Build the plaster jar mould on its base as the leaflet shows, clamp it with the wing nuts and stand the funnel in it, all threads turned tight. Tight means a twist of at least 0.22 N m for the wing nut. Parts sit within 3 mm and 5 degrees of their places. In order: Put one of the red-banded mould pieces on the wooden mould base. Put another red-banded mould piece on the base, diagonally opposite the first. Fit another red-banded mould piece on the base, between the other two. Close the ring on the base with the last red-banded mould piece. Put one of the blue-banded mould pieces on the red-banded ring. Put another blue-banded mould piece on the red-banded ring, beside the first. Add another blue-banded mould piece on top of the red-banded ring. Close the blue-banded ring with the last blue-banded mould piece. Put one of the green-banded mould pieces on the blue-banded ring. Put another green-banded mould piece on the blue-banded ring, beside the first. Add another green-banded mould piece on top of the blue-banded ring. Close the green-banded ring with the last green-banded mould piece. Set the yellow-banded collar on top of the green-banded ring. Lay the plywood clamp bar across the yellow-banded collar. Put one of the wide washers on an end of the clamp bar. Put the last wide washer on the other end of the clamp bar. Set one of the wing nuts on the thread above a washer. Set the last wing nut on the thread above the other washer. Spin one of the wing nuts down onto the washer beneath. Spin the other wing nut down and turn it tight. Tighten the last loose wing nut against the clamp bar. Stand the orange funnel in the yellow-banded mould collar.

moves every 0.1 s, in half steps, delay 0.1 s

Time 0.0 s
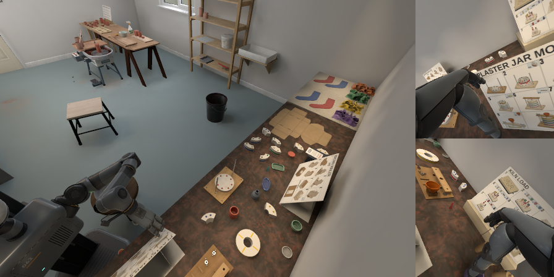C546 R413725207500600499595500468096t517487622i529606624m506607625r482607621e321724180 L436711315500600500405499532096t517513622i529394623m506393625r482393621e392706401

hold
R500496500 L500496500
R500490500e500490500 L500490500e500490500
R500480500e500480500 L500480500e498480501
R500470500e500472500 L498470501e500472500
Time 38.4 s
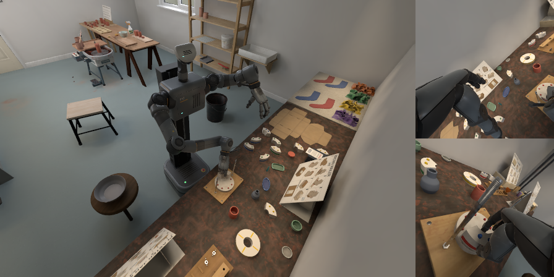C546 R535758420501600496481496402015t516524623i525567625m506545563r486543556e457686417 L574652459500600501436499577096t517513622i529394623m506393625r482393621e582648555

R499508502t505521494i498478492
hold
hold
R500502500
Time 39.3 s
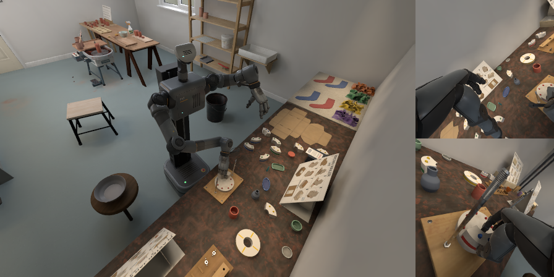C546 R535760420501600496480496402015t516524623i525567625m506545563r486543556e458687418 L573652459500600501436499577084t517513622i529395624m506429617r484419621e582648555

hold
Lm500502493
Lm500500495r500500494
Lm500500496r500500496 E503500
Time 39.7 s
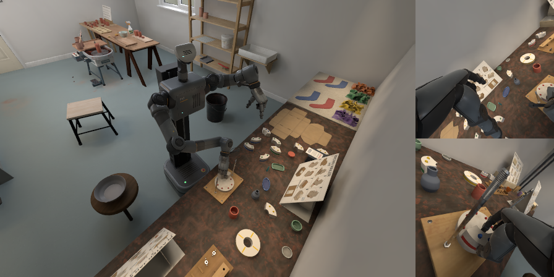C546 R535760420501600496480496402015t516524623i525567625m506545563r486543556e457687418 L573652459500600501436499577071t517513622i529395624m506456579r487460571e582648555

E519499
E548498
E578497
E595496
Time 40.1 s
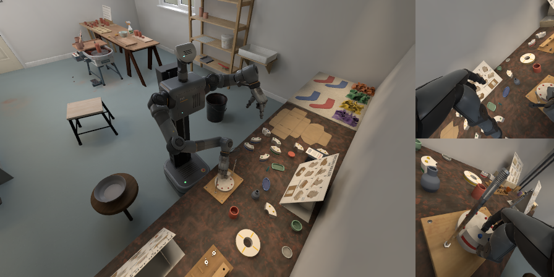C546 R535760420501600496480496402015t516524623i525567625m506545563r486543556e457687418 L573652459500600501436499577071t517513622i529395624m506456575r487460567e582647555

E592496
E567497
hold
hold
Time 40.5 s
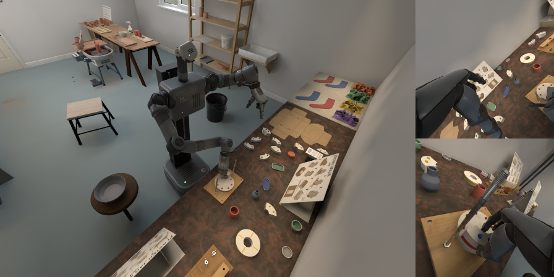C546 R535760420501600496480496402015t516524623i525567625m506545563r486543556e457687418 L573652459500600501436499577071t517513622i529395624m506456575r487460567e582648555

hold
hold
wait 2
Rt505519495i498479493 Li500501501
Rt502509498i499490497 L505492502500498500500t500494502i499511502
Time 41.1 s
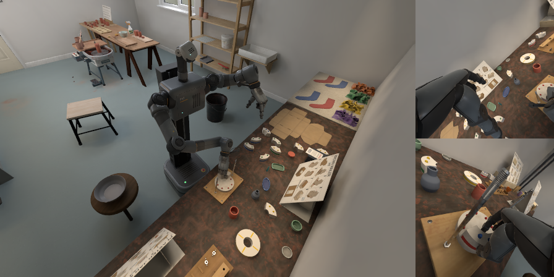C546 R535760420501600496480496402015t516524623i525567625m506545563r486543556e457687418 L573652459500600501436499577071t517513622i529395624m506456575r487460567e582648555

Rt500499500i500501500 L514488507500496500500t500489502i498516502
L531502518500492500500t500488501i499513500
Rt500499500i500501500 L550524529500486500500t500488500i499509499
Rt500498500i500502500 L569548539500478500500t500490500i499510500
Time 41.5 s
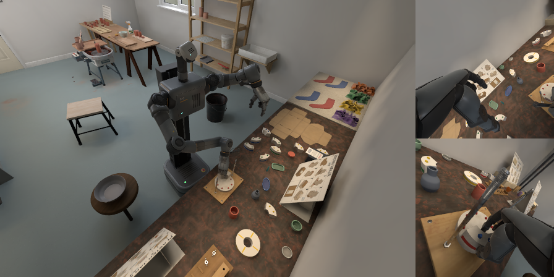C546 R535760420501600496481497402018t516522623i526569625m506545563r486543556e458687418 L578652462500600501433500574051t517501624i527411625m506456575r487460567e581647557

Rt500497500i500503500 L580566546500472500500t500489500i500505500
Rt501492500i501509500m500499505r500499504 L586578548500464500500t500495500i500505500
Rm500498507r500497506 L586584550500460500500t500497500i500503500
Rm500499507r500498508 L583588553500456500500t500498500e473480552
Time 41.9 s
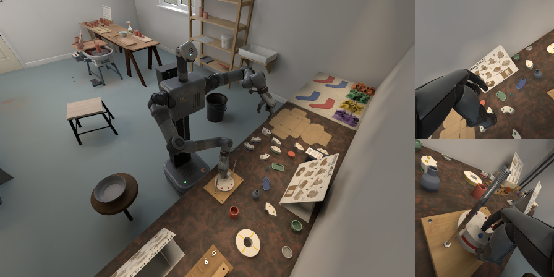C546 R535760420501600496481496402026t516517623i526576625m506544566r487542558e458687418 L596668472499600500417499556037t517491624i527419625m506456575r487460567e577647572

R500498500i500501500m500500506 L580588556499452498500
R500488500r500500504 L576590562499450498500t500497500
R500474500m500500503e501484491 L571590566500450500500t500499500i500503500r500500499
R497452499 L567590570502448499500t500494499i500507499m500500498r500500498
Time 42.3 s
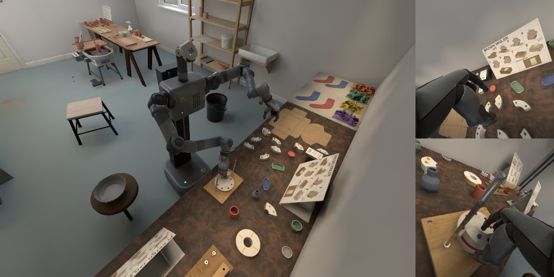C546 R535758420501600496480497402031t517514623i526578625m506543574r487540565e457687418 L614687485499600500403499523033t517488624i526421625m506456575r487460567e572643581

R492438497r500500501 L561590573502448499500t499500500i500500499m500500499r500499500
R467436483500498500500 L556592577500448500500t499500500i500497500m500500501
R441440465 L551592581499450498500m500500501r500500501
R414450452503498501500e411462454 L545590586501450497500
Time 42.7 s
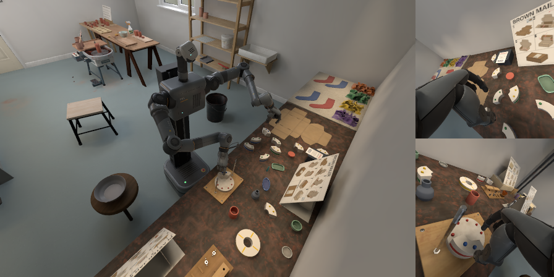C546 R532747418501600496481496402031t517514623i526578625m506543575r487540566e453682413 L626705499499600500401499488031t517487624i526423624m506456574r487459567e571646583

R397460442503496501500e392456457 L539588588502452499500
R391466438e382456467 L534588592500456500500
R390470438503498501500e376454480 L531588593500460500500
R389470438503496503500e377448493 L530586591501464497500
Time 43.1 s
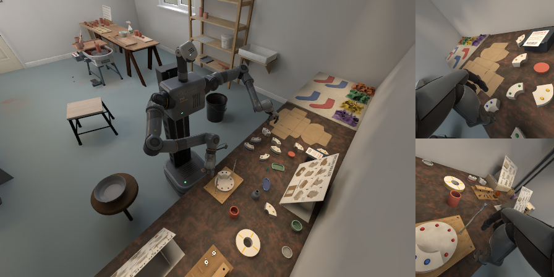C546 R509737404502600497484498401031t517514623i526578625m506543575r487540567e430673404 L636727522499600500413499451032t516487624i526421625m506456575r487460567e570651585

R389470438501496504500e377440506 L526588588502468499500
R391470438503496501500 L522580577500476500500
R391470438503496501500 L519572564499484498500
R390470438 L514570551
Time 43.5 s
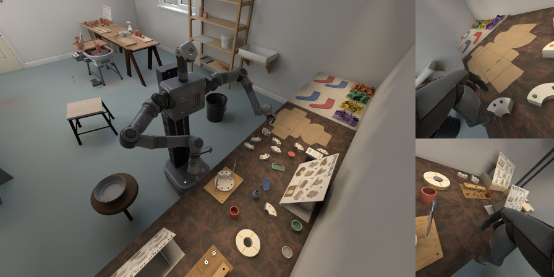C546 R485730391501600499487499401031t517514623i526578625m506543575r487540567e403660405 L642745540499600500426499433032t516487624i526421625m506456575r487460567e569658587

R392470440500498500500 L511568539
R398474444502498499500 L506554521
R408480446502498499500 L502536506e502522493
R419494453 L500518500500500500500e502508495
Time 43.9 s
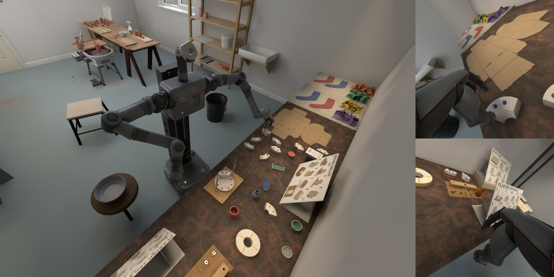C546 R464725379500600500489500401031t517514623i526578625m506543575r487540567e381645417 L644757547500600500427500432032t516487624i526421625m506456575r487460567e568666587

R432508458
R456520475
R480522488
R494514496
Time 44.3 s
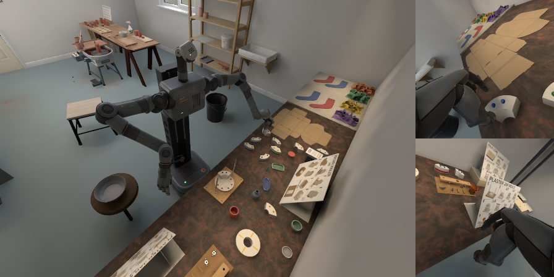C546 R449726371500600501490501401031t517514623i526578625m506543575r487540567e374637425 L643760547500600500427500432032t516487624i526421625m506456575r487460567e569667586

hold
hold
L503504490500502500500
L503512481
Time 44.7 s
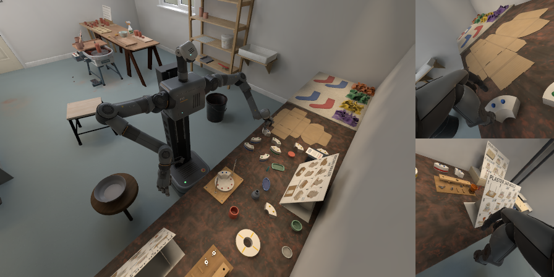C546 R449728370500600500490500401031t517514623i526578625m506543575r487540567e374638424 L644760547500600500427500432032t516487624i526421625m506456575r487460567e569667586

L503528480500502500500
L502540484500502500500
L502538493
L501528497
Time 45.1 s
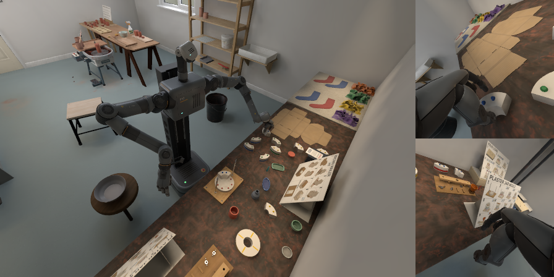C546 R449728370500600500490500401031t517514623i526578625m506543575r487540567e374638424 L644767543499600500426500433032t516487624i526421625m506456575r487460567e569674583

L500514500
hold
hold
Lt501496500i500503500
Lt500491500i499508500
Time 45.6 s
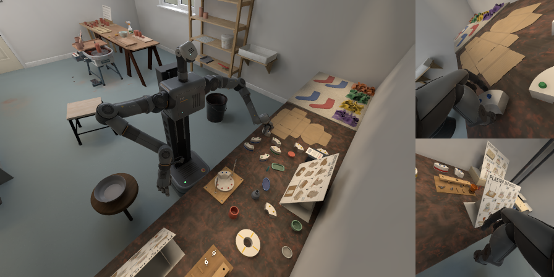C546 R449728370500600500490500401031t517514623i526578625m506543575r487540567e374638424 L644769543500600500426500433032t516487624i526421625m506456575r487460567e569677582

Lt500488500i499512500
Lt500489500i499511500
Lt501495499i500506499m500500499r500500499
Lt502487496i499514495m500500497r500500497
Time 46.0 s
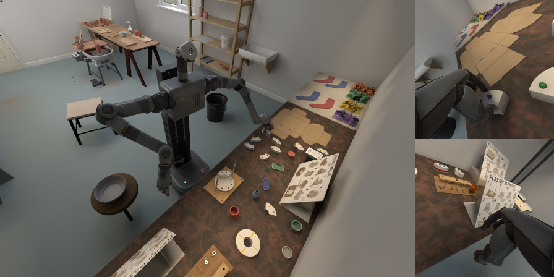C546 R449728370500600500490500401031t517514623i526578625m506543575r487540567e374638424 L644769543500600500426500433017t517477624i526430625m506456575r487460567e569677582

Lt502477492i498523491
Lt503474492i498524491m500500497r500500497
Lt504472491i498525490m500500497r500500497
Lm500500497r500500497
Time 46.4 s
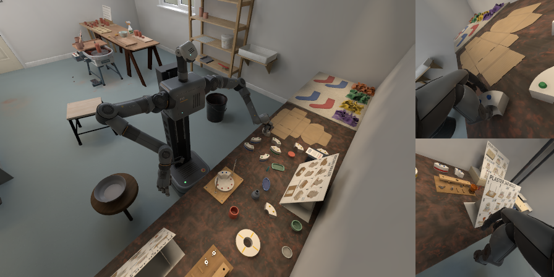C546 R449728370500600500490500401031t517514623i526578625m506543575r487540567e374638424 L644769543500600500426500433014t515475623i525433624m506456572r487460564e569677582

Lm500500497r500500497
Lm500500497r500500497
hold
L500498500m500500497r500499498
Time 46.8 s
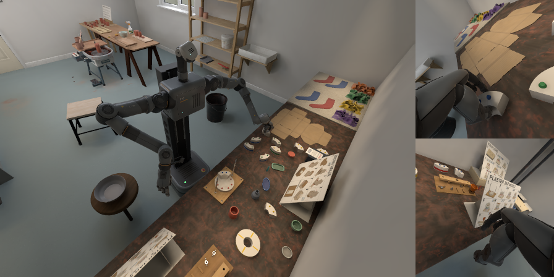C546 R449728370500600500490500401031t517514623i526578625m506543575r487540567e374638424 L644769543500600500426500433014t514475623i525433624m506456568r487460560e569677582

L501486502
L500472500
L499458496500502500500t507473491m500499498r500499498
L498448490500506500500
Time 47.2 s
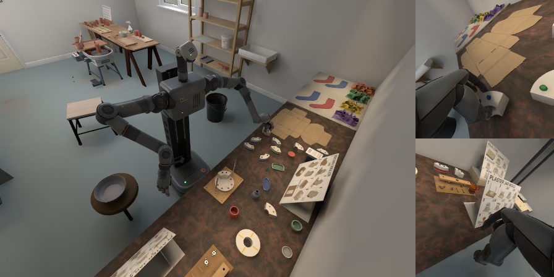C546 R449728370500600500490500401031t517514623i526578625m506543575r487540567e374638424 L645767543500600500426500433014t514475623i525433624m506456565r487459558e569675583

L494440464500512500500
L489440433500518500500
R500502500 L485450403500526500500e513494480
L481460383500532500500t507474492r500499500e517510467
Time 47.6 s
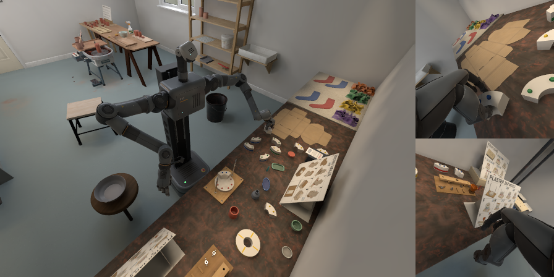C546 R449727371500600500490500401031t517514623i526578625m506543575r487540567e374638424 L643754535500600500420500440015t514475623i525433624m506455563r487458556e570668584

L479472371500536500500e518522458
L477480371500538500500e518530452
L476484370498542501500
L474486370498544501500
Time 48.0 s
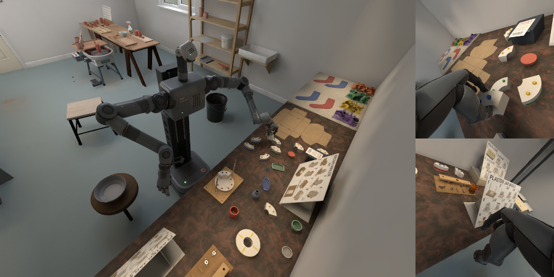C546 R449728370500600500490500401031t517514623i526578625m506543575r487540567e374638424 L639748508500600500407500463015t515475623i525433624m506455563r486457556e574673575

L471488372500546500500
L465488374500548500500
L455488376498550501500
L448488379498552501500e507510448
